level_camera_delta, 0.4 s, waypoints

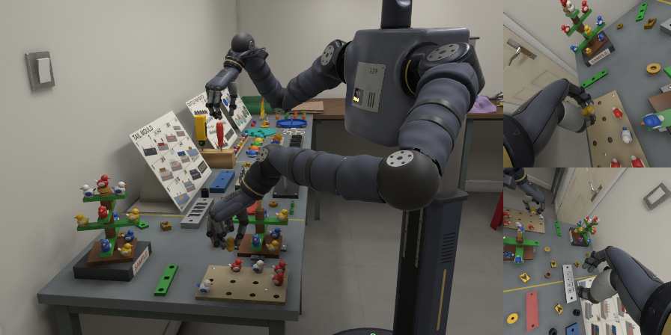R -90 242 1279, 0 100 0, -70 0 -71, 38, tips 15 20 124, 24 73 125, 6 73 126, -10 41 66, -21 39 60. L -67 463 879, 0 100 0, 100 0 1, 16, tips 15 -30 124, 24 -61 125, 6 -60 125, -10 -43 56, -22 -42 51. Base. Camera 1374, -1 31 95, 100 3 0

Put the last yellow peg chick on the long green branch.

R500500500500500500501t500499500i500501500m500500500r500500500l500500500 L503495533500552500486t501490497i499505499m500505498r500500500l500500500 B500500500
